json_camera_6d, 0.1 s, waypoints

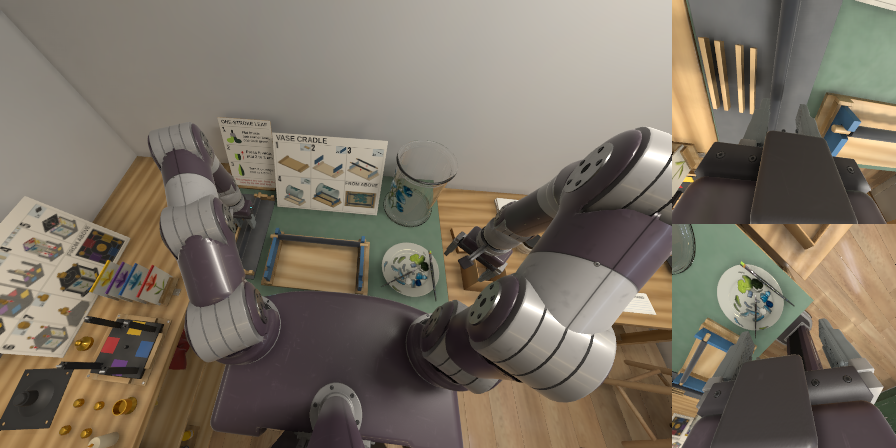R 352 106 683, 0 49 87, 70 62 -35, 94. L -331 -3 935, 1 50 86, 99 9 -6, 39. Base. Head 6 60. Camera 898, 0 -50 -87
{"right": {"position": [0.352, 0.106, 0.683], "rotation": [0.713, -0.609, 0.347, 0.701, 0.620, -0.352], "gripper": 0.094}, "left": {"position": [-0.331, -0.003, 0.935], "rotation": [0.112, -0.859, 0.500, 0.994, 0.093, -0.064], "gripper": 0.039}, "base": [0.000, 0.000, 0.000], "head": [0.099, 1.050]}

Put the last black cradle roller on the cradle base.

{"right": {"position": [0.353, 0.106, 0.683], "rotation": [0.705, -0.615, 0.352, 0.709, 0.611, -0.352], "gripper": 0.094}, "left": {"position": [-0.340, 0.001, 0.946], "rotation": [0.109, -0.861, 0.497, 0.994, 0.093, -0.057], "gripper": 0.038}, "base": [0.000, 0.001, 0.000], "head": [0.099, 1.048]}
